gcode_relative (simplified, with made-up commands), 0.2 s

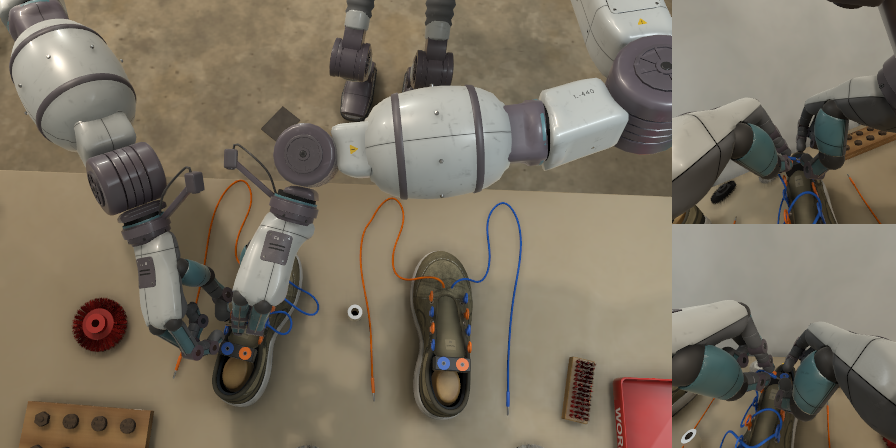R 919 -183 146, 26 60 -76, 96 -7 27, 3, tips 24 41 133, 27 75 136, 8 55 92. L 907 -150 172, 55 -22 -81, -83 -7 -55, 0, tips 20 -44 154, 26 -63 155, 9 -55 79. Base. Camera 980 5 1023, -27 -6 -96, -16 99 -1

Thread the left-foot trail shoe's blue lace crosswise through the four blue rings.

T1 G91 G1 X-1.2 Y-12.5 Z-5.3 A0.5 B0.1 C-0.5 S3.1
T2 G91 G1 X1.1 Y1.3 Z-4.8 A-1.2 B0.3 C-0.8 S0.1
